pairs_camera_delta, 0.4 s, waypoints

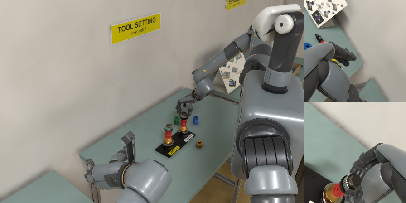R 173 68 1493, 0 86 51, -74 -34 58, 29, tips 16 24 123, 26 70 124, 6 70 124, -13 40 63. L -112 147 739, -3 -22 98, 90 -44 -7, 96, tips 17 13 122, 29 -106 123, 6 -107 125, -18 -107 121. Base. Camera 1807, 1 -87 -50

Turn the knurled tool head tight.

R: position x=+0 y=-2 z=+0 rotation rx=-0.2 ry=+25.9 rz=+15.1 grip=-15 thumb thumb_x=+3 thumb_y=+28 thumb_z=-9 index index_x=-1 index_y=-15 index_z=-4 middle middle_x=+0 middle_y=-14 middle_z=-5 ring ring_x=+0 ring_y=+0 ring_z=-4 | L: position x=-1 y=+0 z=+0 | base forward=+1 left=+0 turn_left=+0.0
